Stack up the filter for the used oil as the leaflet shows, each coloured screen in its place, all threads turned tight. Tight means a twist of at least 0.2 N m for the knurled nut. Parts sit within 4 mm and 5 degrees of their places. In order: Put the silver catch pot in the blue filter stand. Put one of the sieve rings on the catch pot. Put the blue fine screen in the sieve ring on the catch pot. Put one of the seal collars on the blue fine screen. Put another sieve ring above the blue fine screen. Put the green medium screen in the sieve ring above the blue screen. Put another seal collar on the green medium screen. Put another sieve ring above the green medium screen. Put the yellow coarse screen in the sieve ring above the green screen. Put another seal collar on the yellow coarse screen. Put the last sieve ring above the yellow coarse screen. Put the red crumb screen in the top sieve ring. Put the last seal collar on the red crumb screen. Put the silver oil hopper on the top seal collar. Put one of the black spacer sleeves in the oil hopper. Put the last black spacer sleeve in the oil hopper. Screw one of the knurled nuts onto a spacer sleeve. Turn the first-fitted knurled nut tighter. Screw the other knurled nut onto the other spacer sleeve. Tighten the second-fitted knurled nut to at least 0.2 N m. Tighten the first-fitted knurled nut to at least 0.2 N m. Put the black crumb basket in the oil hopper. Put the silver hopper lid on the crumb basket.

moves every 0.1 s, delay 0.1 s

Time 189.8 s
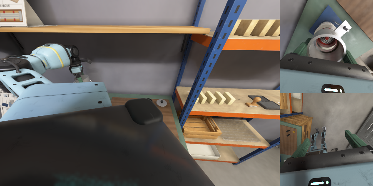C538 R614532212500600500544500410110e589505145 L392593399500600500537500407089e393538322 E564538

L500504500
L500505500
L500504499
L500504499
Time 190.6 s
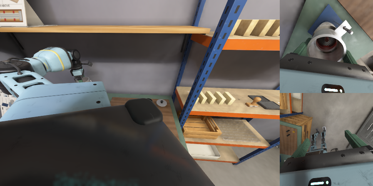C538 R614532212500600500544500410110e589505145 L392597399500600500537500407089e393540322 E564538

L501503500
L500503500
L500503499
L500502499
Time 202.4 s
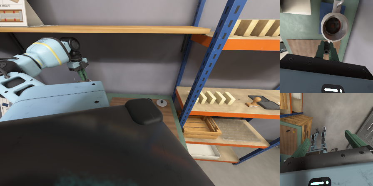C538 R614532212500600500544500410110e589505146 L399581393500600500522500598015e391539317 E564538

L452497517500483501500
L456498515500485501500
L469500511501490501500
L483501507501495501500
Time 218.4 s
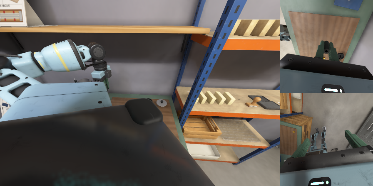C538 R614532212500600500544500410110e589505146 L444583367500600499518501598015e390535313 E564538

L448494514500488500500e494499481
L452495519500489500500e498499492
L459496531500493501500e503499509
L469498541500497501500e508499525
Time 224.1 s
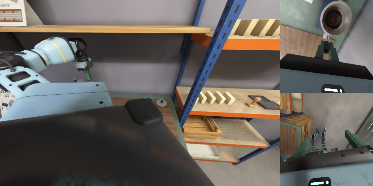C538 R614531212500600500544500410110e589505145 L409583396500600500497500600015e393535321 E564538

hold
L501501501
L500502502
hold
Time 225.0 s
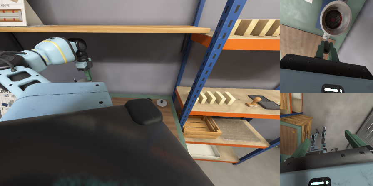C538 R614531212500600500544500410110e589505145 L409583396500600500497500600015e393535321 E564538

L501500499
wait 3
L501501499
hold
L502501498
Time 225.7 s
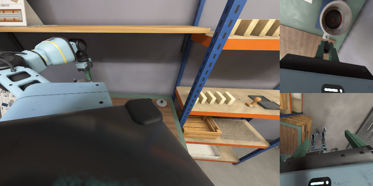C538 R614531212500600500544500410110e589505145 L409583396500600500497500600015e393535321 E564538

L502501498
L503501499
hold
L501501500
hold
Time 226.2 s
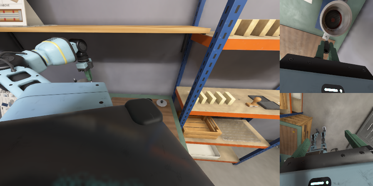C538 R614531212500600500544500410110e589505145 L409584396500600500497500600015e393535321 E564538

L500500499
L499501498500500500500
L500501497
L501501497
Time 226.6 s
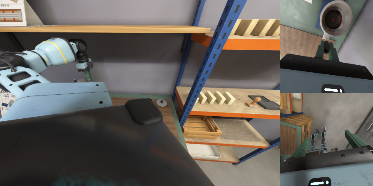C538 R614531212500600500544500410110e589505145 L409584396500600500497500600015e393535321 E564538

L502501497
hold
L502501498
L501501499
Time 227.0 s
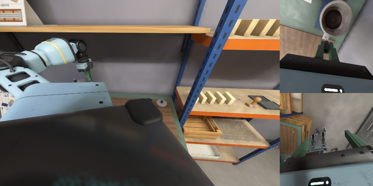C538 R614531212500600500544500410110e589505145 L409584396500600501497499600015e393535320 E564538

hold
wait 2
L501501498
L501503498
L501505498
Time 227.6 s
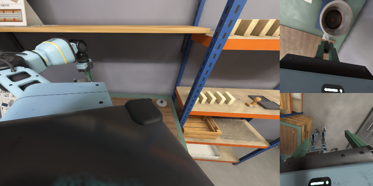C538 R614531212500600500544500410110e589505145 L409585396500600500497500600015e393535321 E564538

L501506498
L501506498
L501506498
L501507498
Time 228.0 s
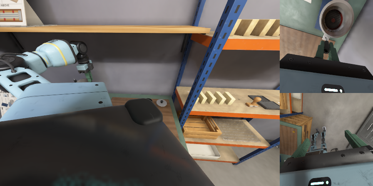C538 R614531212500600500544500410110e589505145 L409587396500600500497500600015e393536321 E564538

L501507498
L501499499
hold
L501497499500500500500
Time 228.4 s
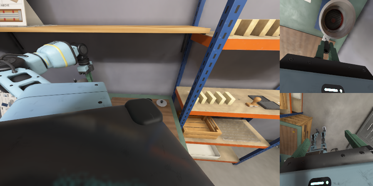C538 R614531212500600500544500410110e589505145 L409588396500600501497499600015e393536321 E564538

hold
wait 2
L501500498
hold
L500501499
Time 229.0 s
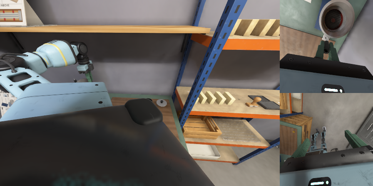C538 R614531212500600500544500410110e589505145 L409587396500600501497499600015e393536321 E564538

L500502500
hold
L499501499
hold
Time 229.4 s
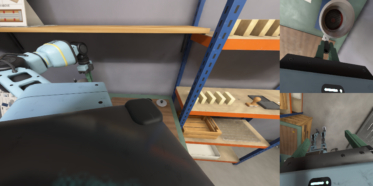C537 R614532212500600500544500410110e589505146 L409587396500600500497500600015e393536321 E564538

L500502498
L501501498
L502500498
L502501499
L502501500
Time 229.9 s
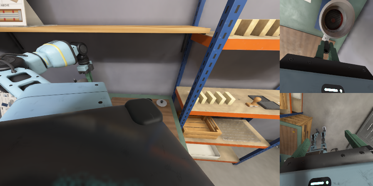C538 R614531212500600500544500410110e589505145 L409588396500600501497499600015e393536320 E564538

L501501501
L500501501
hold
L500501499
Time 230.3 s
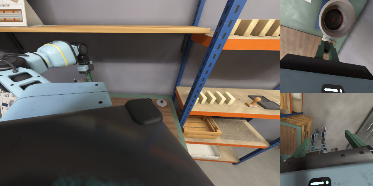C538 R614531212500600500544500410110e589505145 L409588397500600500497500600015e393536321 E564538

hold
L500501499
hold
hold
hold
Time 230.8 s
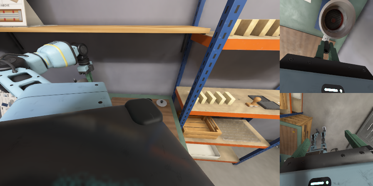C538 R614531212500600500544500410110e589505145 L409588396500600500497500600015e393536321 E564538

L500507500
L500514500
L501518500499500500500
L501518500
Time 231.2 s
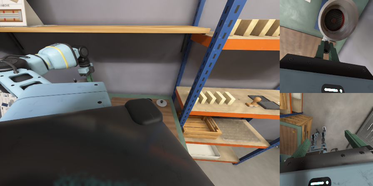C538 R614531212500600500544500410110e589505145 L409593396500600500497500600015e393537321 E564538

L501514499
L500508499500500499516
L501504499
L501501500
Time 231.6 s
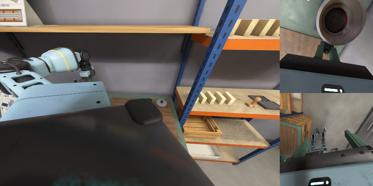C538 R614531212500600500544500410110e589505145 L409598396501600499497501600024e393539321 E564538

hold
L499498500
L499489500
L501477500500500501512
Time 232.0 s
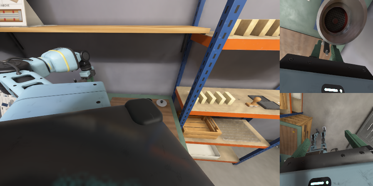C538 R614531212500600500544500410110e589505145 L409597396501600499497501600031e393539321 E564538

L506468498
L514466496500501500500
L528481492500504500500
L540500487500506500500e500502501
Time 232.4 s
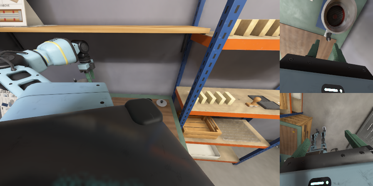C538 R614531212500600500544500410110e589505146 L413584395500600500498500600043e393534321 E564538

L547512485500508499500
L549516485500508499500
L549518484499508500500
L549518484499508500500
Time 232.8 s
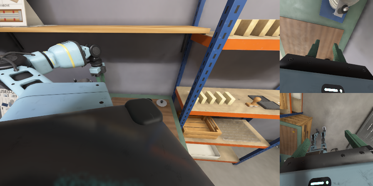C538 R614532212500600500544500410110e589505145 L434589389500600500510500600043e394535323 E564538

L549518484500508499500e509507516
L548518485500508499500e511508519
L548517485500508499500e515506522
L549517485500508499500e517507524
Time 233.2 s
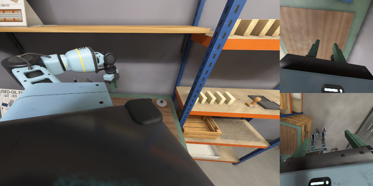C538 R614532212500600500544500410110e589505146 L453596383500600500521500598043e398537330 E564538

L549518484500508500500
L549518484500508500500
L548518485499508500500
L549518485499508499500
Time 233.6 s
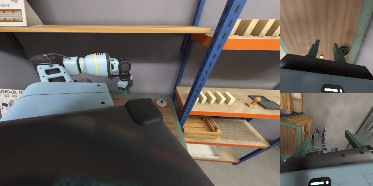C538 R614531212500600500544500410110e589505145 L478605376499600500534501594043e407540342 E564538

L548517485500508499500
L548517484500508499500
L548517485500508499500
L549518485500508500500
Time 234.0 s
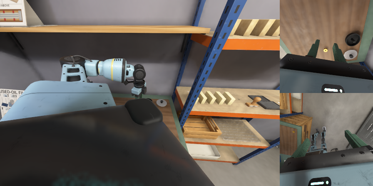C538 R614531212500600500544500410110e589505145 L500613369500600499545501589043e423545354 E564538

L549518485500508500500
L547519486500508500500
L539524488501506499500
L529528490500505499500
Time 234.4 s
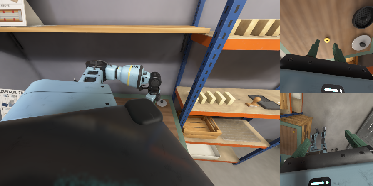C538 R614531212500600500544500410110e588505145 L521622363500600499556501583043e443553363 E564538

L515525495
L505519498
L500509500
hold
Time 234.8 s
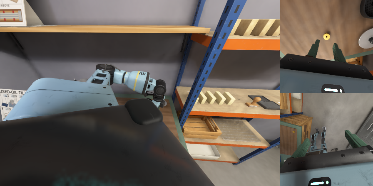C538 R614531212500600500544500410110e589505145 L527631361500600499558501581043e452559365 E564538

L500500500
hold
L499502500
L499509501e502500500
L499518501e504500501
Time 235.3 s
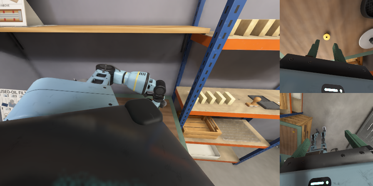C538 R614531212500600500544500410110e589505145 L527632361500600499558501581043e452559365 E564538

L500527501501500500500e506506500
L499531501e506510500
L499524501
L499516500
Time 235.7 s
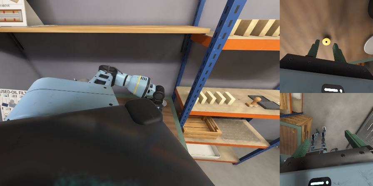C538 R614531212500600501544500410110e588505145 L527643362500600500558500581043e454561365 E564538

L500506500
hold
hold
L500500500500500500460
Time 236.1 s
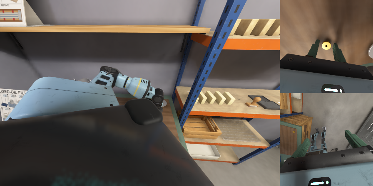C538 R613531212500600500544500410110e588505145 L526647361500600500558500581043e455562365 E564538

L500500500500500500460
L500500500500500500460
hold
L500498500
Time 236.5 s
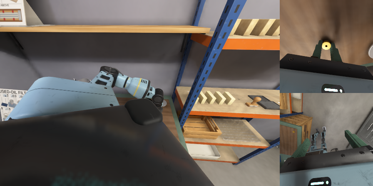C538 R613531212500600500544500410110e588505145 L526647361500600500558500581025e455562365 E564538

L500489500
L499477501
L493464501
L485457502500498500500
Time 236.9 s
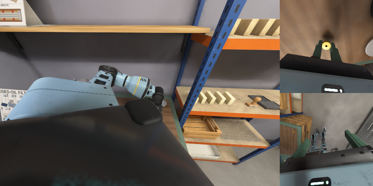C538 R613531212500600500544500410110e588505145 L526642362500600500558500581025e453561365 E564538

L474461503500492500500
L464470504499485501500
L458478505499482501500
L455483505500482500500
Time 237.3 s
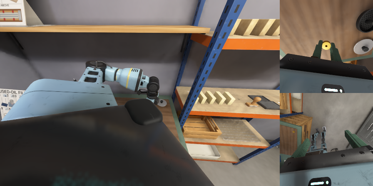C538 R613531212500600500544500410110e588505145 L515625363500600500548500588025e440553362 E564538

L454485505500482500500
L453485506500482501500
L454485506499482501500e459485473
L455485505499482500500
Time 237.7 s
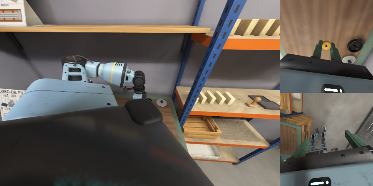C538 R613531212500600500544500410110e588505145 L497619365500600500525500597025e421544353 E564538

L455485505500482500500
L454486506500482501500
L454485507500482501500
L454485506500482500500e473490464
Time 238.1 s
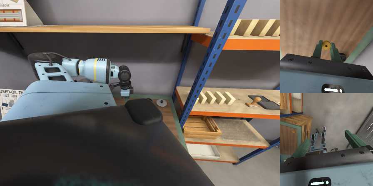C538 R614532212500600500544500410110e589505145 L474611367500600500494500600025e405537339 E564538

L455485506500482500500e476493464
L455485506500482501500e481493466
L455486506500482501500e484492468
L454485506500482500500e486493469
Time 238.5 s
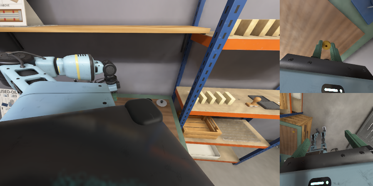C538 R613531212500600500544500410110e589505145 L454604370500600500467500594025e395533323 E564538

L453485506500482500500e488493471
L454486506500482501500e492494474
L454485506500482501500e494494477
L455484506500483500500e495495480
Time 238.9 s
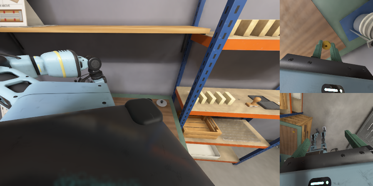C537 R614531212500600500544500410110e589505145 L433598372500600500442500581025e389530310 E564538

L458480505500483500500e495499483
L463478504500484501500e492521488
L475480501500488501500e492531493
L486484500500491501500e496521498
